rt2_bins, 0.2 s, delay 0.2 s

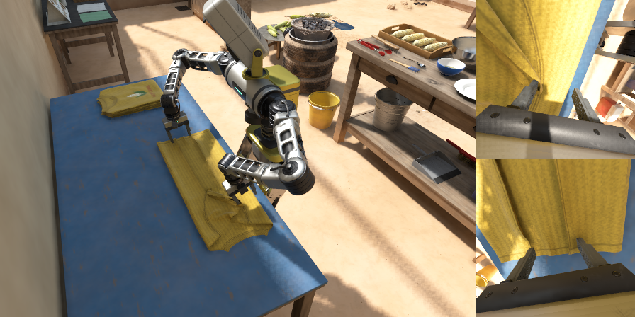R 309 -247 833, -14 0 -99, 99 1 -14, 80. L 201 250 841, -33 0 -94, -94 -1 33, 67. Base. Camera 605 1036 1795, -32 -69 -65, -90 43 0

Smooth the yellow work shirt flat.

0 122 128 128 128 128 128 70 121 127 128 128 135 128 106 128 128 128
